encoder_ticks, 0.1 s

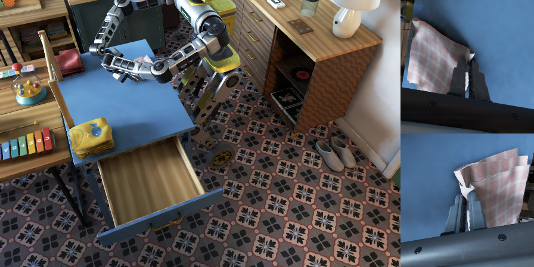R joints 83 15 -107 60 -70 101 118, 429 -135 799, -55 -16 -82, -79 -23 58, 7. L joints 69 5 -82 59 102 -97 -20, 400 -23 799, -55 -16 -82, 79 22 -57, 7. Torso joints 354. Base. Camera 680 1362 1949, -28 -59 -76, -90 43 0
2991,2220,832,2733,1253,3202,3393,7,2834,2107,1120,2722,3204,945,1819,7,354,0,0,2048

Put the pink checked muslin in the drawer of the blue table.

3006,2241,836,2777,1250,3190,3414,4,2844,2117,1120,2761,3196,949,1850,5,354,0,0,2048
